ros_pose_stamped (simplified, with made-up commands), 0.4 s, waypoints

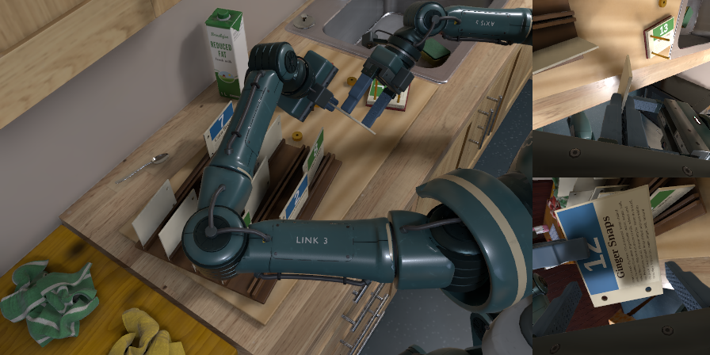R 419 138 197, -21 76 -61, 21 -58 -79, 101. L 453 184 220, 16 -59 -79, 20 -76 61, 2. Base. Camera -187 559 878, 61 -22 -76, -43 -90 -8
right_pose: {position: {x: 0.4190, y: 0.1382, z: 0.1972}, orientation: {x: -0.887, y: -0.142, z: 0.046, w: 0.437}}
right_gripper: {position: 0.1011}
left_pose: {position: {x: 0.4529, y: 0.1836, z: 0.2195}, orientation: {x: 0.938, y: 0.121, z: 0.045, w: 0.321}}
left_gripper: {position: 0.0024}
base: {forward: 0.0000, left: 0.0000, turn_left: 0.000}

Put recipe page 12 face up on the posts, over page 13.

right_pose: {position: {x: 0.4189, y: 0.1427, z: 0.1912}, orientation: {x: -0.887, y: -0.143, z: 0.045, w: 0.436}}
right_gripper: {position: 0.0841}
left_pose: {position: {x: 0.4533, y: 0.1840, z: 0.2189}, orientation: {x: 0.939, y: 0.124, z: 0.044, w: 0.317}}
left_gripper: {position: 0.0004}
base: {forward: 0.0000, left: -0.0002, turn_left: 0.000}
